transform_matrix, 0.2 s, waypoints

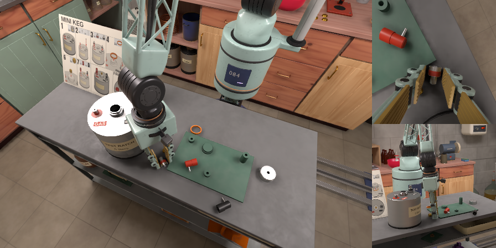R 732 -136 33, 6 9 -99, 81 -58 0, 37. Camera 960 50 671, -53 -22 -82, -40 92 1
matrix: 0.580 0.812 0.062 0.732 0.807 -0.584 0.090 -0.136 0.109 -0.002 -0.994 0.033; gripper: 0.037

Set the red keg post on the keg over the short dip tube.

matrix: 0.579 0.812 0.069 0.732 0.808 -0.583 0.088 -0.136 0.112 0.005 -0.994 0.033; gripper: 0.015
